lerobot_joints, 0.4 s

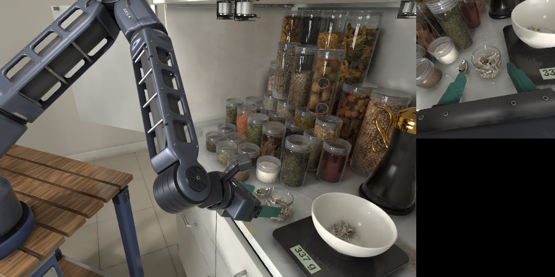R joints 114 -52 112 131 129 79 51, 766 170 60, 55 67 -51, 77 -63 0, 79. Camera 818 -293 453, -33 83 -46, 93 37 0
{"j1.pos": 114.0, "j2.pos": -51.6, "j3.pos": 111.8, "j4.pos": 130.9, "j5.pos": 128.9, "j6.pos": 78.7, "j7.pos": 51.1, "grip.pos": 72}

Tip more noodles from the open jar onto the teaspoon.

{"j1.pos": 115.2, "j2.pos": -54.6, "j3.pos": 115.2, "j4.pos": 126.7, "j5.pos": 132.2, "j6.pos": 77.2, "j7.pos": 52.3, "grip.pos": 72}
